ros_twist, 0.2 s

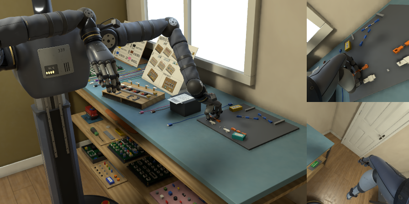R 435 73 1168, 0 0 -100, 100 0 0, 96, tips 15 -12 123, 21 106 124, 4 106 125, -13 107 122, -28 104 102. L 300 649 803, 0 1 -100, 5 -100 -1, 0, tips 18 -36 106, 19 -56 107, 7 -44 68, -10 -40 60, -21 -39 55. Base. Camera 1408 -343 1544, -79 47 -40, 53 85 -5

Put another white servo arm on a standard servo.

right_twist: {linear: {x: 0.000, y: 0.000, z: 0.000}, angular: {x: 0.00, y: 0.00, z: 0.00}}
right_gripper: {position: 0.096}
right_thumb: {thumb_x: 0.000, thumb_y: 0.000, thumb_z: 0.000}
right_index: {index_x: 0.000, index_y: 0.000, index_z: 0.000}
right_middle: {middle_x: 0.000, middle_y: 0.000, middle_z: 0.000}
right_ring: {ring_x: 0.000, ring_y: 0.000, ring_z: 0.000}
right_little: {little_x: 0.000, little_y: 0.000, little_z: 0.000}
left_twist: {linear: {x: -0.002, y: 0.010, z: 0.013}, angular: {x: 0.00, y: 0.00, z: 0.00}}
left_gripper: {position: 0.000}
left_thumb: {thumb_x: 0.000, thumb_y: 0.000, thumb_z: 0.000}
left_index: {index_x: 0.000, index_y: 0.000, index_z: 0.000}
left_middle: {middle_x: 0.000, middle_y: 0.000, middle_z: -0.005}
left_ring: {ring_x: 0.000, ring_y: 0.000, ring_z: 0.000}
left_little: {little_x: -0.001, little_y: -0.005, little_z: -0.007}
cmd_vel: {linear: {x: 0.000, y: 0.000}, angular: {z: 0.00}}
